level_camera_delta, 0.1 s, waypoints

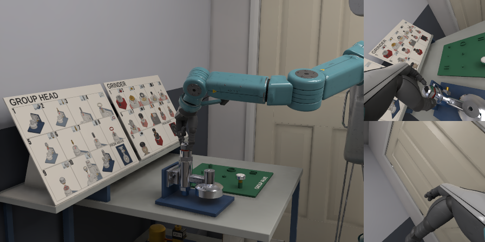R 793 122 1955, -94 1 34, 31 -32 89, 96, tips 15 -12 123, 21 106 124, 4 106 125. L 15 301 1220, 0 100 0, 40 0 -92, 27, tips 16 -17 124, 15 -76 125, 6 -43 70. Base. Camera 485, 0 19 98, 100 -1 0

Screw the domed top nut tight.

R500500500 L500500498500472500501t500501499i500500500m500500504 B500501500
